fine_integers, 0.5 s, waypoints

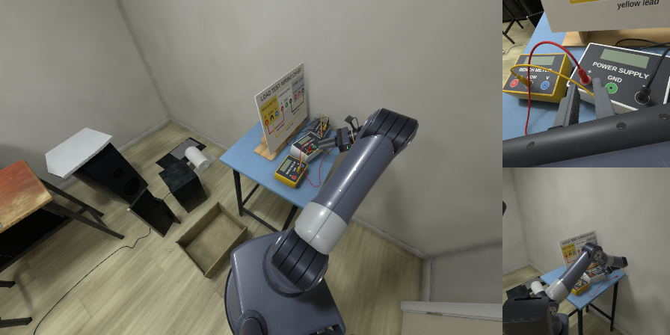R 486 -339 116, 40 71 -58, 87 -49 0, 21. Base. Camera 13 133 687, 59 -15 -79, -25 -97 0
48629,-33868,11552,-21043,-12348,-10942,2071,0,0,0

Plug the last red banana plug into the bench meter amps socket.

49200,-39682,11836,-22019,-17617,-5179,2471,7,3,-1
